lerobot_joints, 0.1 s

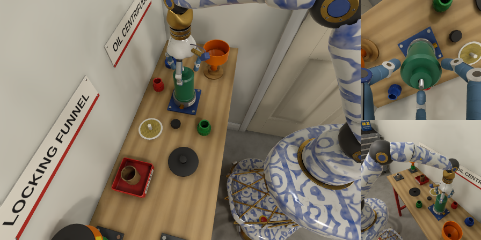R joints 34 32 -6 80 3 68 -57, 472 -321 169, 0 0 -100, 96 28 0, 76, tips 0 -47 146, 41 23 146, -38 22 146. Torso joints 524. Base. Camera 474 164 665, 3 -51 -86, -100 4 -6
{"j1.pos": 34.0, "j2.pos": 32.2, "j3.pos": -5.9, "j4.pos": 80.3, "j5.pos": 3.4, "j6.pos": 67.8, "j7.pos": -56.6, "grip.pos": 53, "thumb_x.pos": 0.0, "thumb_y.pos": -46.9, "thumb_z.pos": 145.8, "index_x.pos": 40.6, "index_y.pos": 23.3, "index_z.pos": 146.5, "middle_x.pos": -37.9, "middle_y.pos": 22.4, "middle_z.pos": 146.1, "t1.pos": 524.1, "forward.pos": 0.0, "left.pos": 0.0, "turn_left.pos": 0.0}

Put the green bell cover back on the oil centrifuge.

{"j1.pos": 33.7, "j2.pos": 30.7, "j3.pos": -6.0, "j4.pos": 76.7, "j5.pos": 3.2, "j6.pos": 73.0, "j7.pos": -56.0, "grip.pos": 50, "thumb_x.pos": 0.0, "thumb_y.pos": -41.3, "thumb_z.pos": 146.9, "index_x.pos": 35.4, "index_y.pos": 20.4, "index_z.pos": 146.5, "middle_x.pos": -34.3, "middle_y.pos": 20.1, "middle_z.pos": 146.2, "t1.pos": 524.1, "forward.pos": 0.0, "left.pos": 0.0, "turn_left.pos": 0.0}
